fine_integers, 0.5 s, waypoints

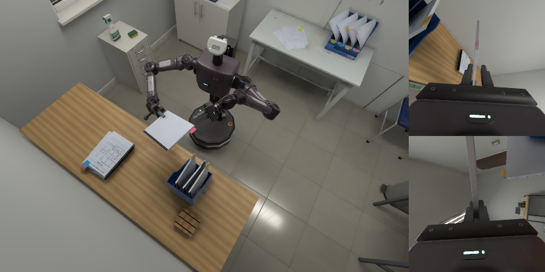R 584 -121 1104, 37 81 46, 7 47 -88, 9. L 565 104 1227, 77 -58 -25, -7 -47 88, 19. Base. Camera 1116 398 2256, -41 -18 -89, -46 89 3
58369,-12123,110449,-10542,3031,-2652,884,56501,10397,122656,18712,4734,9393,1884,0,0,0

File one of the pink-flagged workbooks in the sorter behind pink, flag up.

58328,-12120,110580,-10409,2937,-2714,0,62152,6139,120441,18708,4736,9399,2684,7,3,-1
